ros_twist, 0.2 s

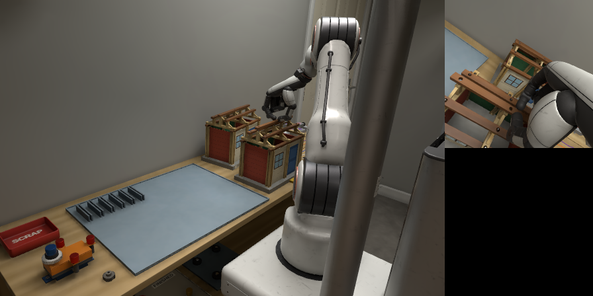R 501 -481 237, -5 6 -100, 100 3 -4, 0, tips 27 52 154, 27 81 156, 9 64 89, -14 61 79, -31 60 72. Base. Camera -208 623 616, 63 -69 -36, -73 -68 4

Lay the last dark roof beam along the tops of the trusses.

twist: {linear: {x: 0.000, y: -0.001, z: -0.026}, angular: {x: 0.00, y: 0.00, z: 0.00}}
gripper: {position: 0.000}
thumb: {thumb_x: 0.000, thumb_y: 0.000, thumb_z: 0.000}
index: {index_x: 0.000, index_y: 0.000, index_z: 0.000}
middle: {middle_x: 0.000, middle_y: 0.000, middle_z: 0.000}
ring: {ring_x: 0.000, ring_y: 0.000, ring_z: 0.000}
little: {little_x: 0.000, little_y: 0.000, little_z: 0.000}
cmd_vel: {linear: {x: 0.000, y: 0.000}, angular: {z: 0.00}}
